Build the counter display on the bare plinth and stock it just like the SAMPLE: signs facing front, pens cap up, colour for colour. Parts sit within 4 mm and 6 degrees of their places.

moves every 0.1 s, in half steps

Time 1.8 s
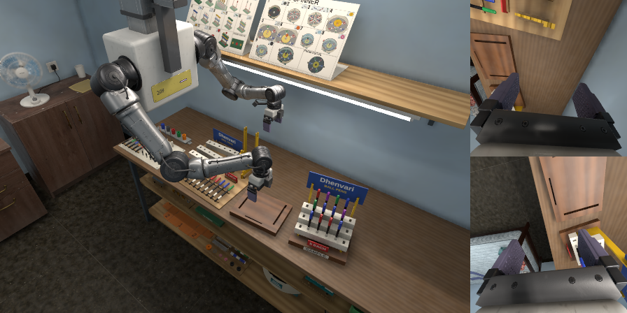C539 R525727471500600500562500578094e443686466 L546712571500600500562500578094e496689631

R500500500500500500460
R490502498499500498460 L499500503498500496500
R475504495495500496460 L497502504496498493500e492492520
R449510488493498490500 L493506508494494488500e483484536
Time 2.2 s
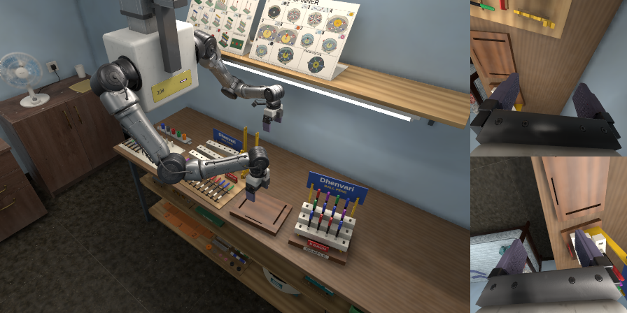C539 R521728470502600498562500579080e440688465 L546712572504600498561499579094e495689633

R429512485490498485460 L490508512488492481500e466484543
R410516479486498482460 L488510515484492474500
R401518479486498482466 L486512516483490473500
R399518478485498481500 L488510515483490471500
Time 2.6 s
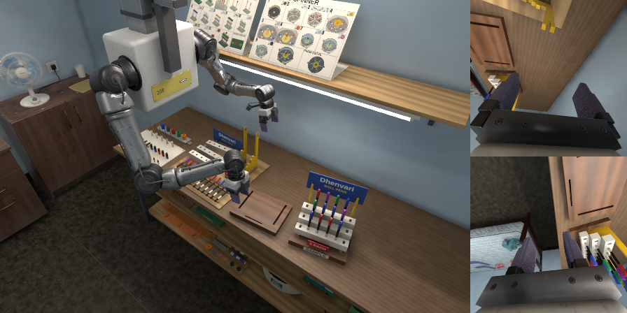C539 R502731465516598489561499580044e418696460 L544714575522597488555498583094e484687641

R400516478485498481500 L489510517483490471500
R400516478485498481500 L487510518483490471500
R400516478485498481500 L487510518483488471500
R401516479484498481500 L487508518483488471500
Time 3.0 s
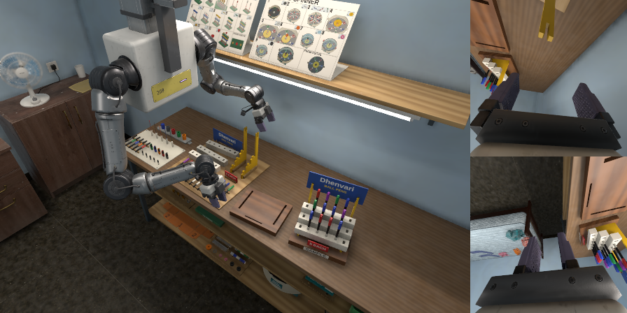C539 R481734461530593478559499581032e391699455 L541716579543588479548498588094e466686645

R406514479484498481500 L487508518483490471500
R426512484488498486500e403478483 L489506517483490473500
R449508488493498490500 L489506517484490474500
R474504493496498493500 L494504514488492477500
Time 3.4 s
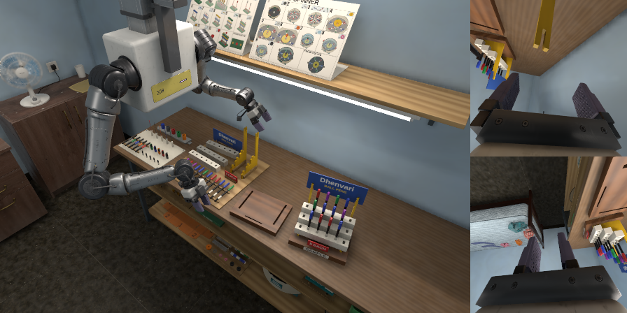C539 R467736458539588472558500582032e370695452 L539717582561574473541500591094e447685644

R487502498498500496500 L495504512491494482500
R496500497 L497502506
L499500503498498496500
L500500500
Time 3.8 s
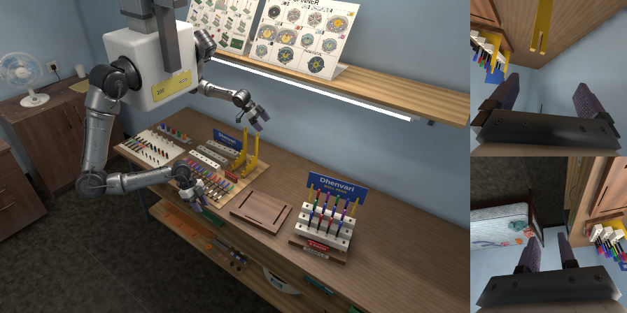C539 R466736457540587471558500581032e367694452 L538718584566570472539500592094e440685643

hold
hold
B500500502
B499500508
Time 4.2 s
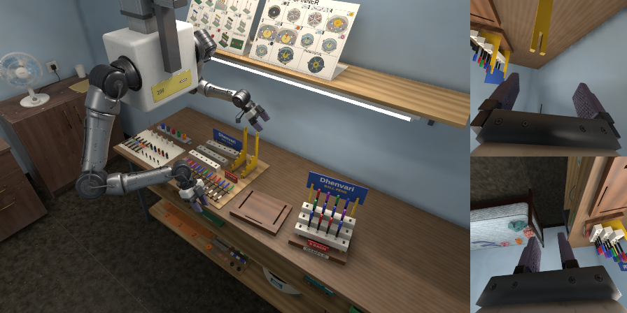C539 R466736457540587472558500582032e368694452 L538718584566570472539500592094e440685643

B498500517
B497500525
B496500533
B495500541
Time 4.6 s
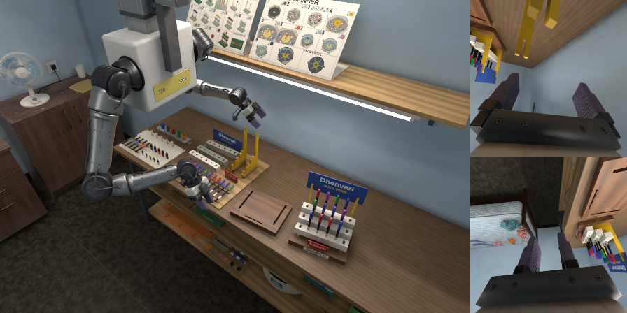C539 R472736462542587475551500586032e373694449 L533718594568570478531500595094e432685644

B494501549
B493501556
B492501562
B491501567
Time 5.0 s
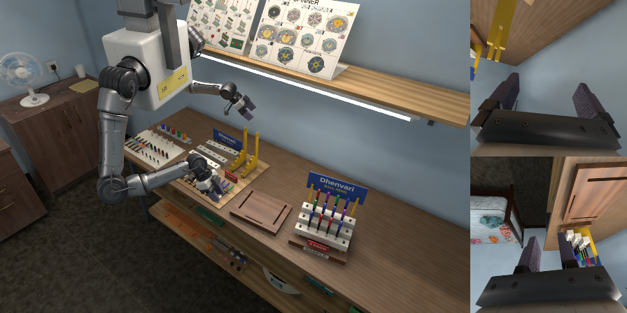C539 R483736475546587482536500593032e387694445 L521718615571570490515500599094e414685647

B491502571
B491503576
B490504580
B489504582
